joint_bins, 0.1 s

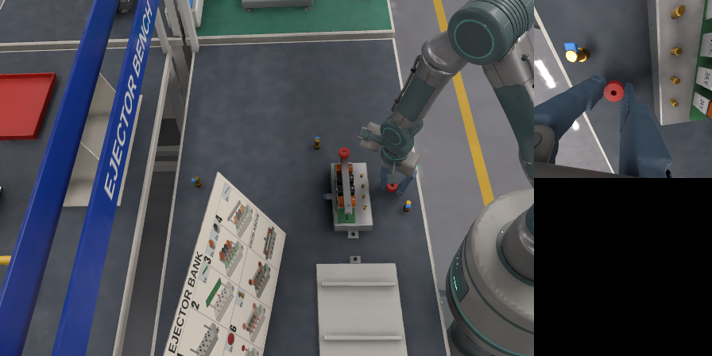R joints 35 37 132 -1 11 76, 351 -224 28, 0 0 -100, 95 -33 0, 28. Torso joints 269. Base. Camera 469 581 1227, 15 -54 -83, -98 -18 -6

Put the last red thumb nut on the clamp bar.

125 117 129 129 138 101 52 128 128 128 128
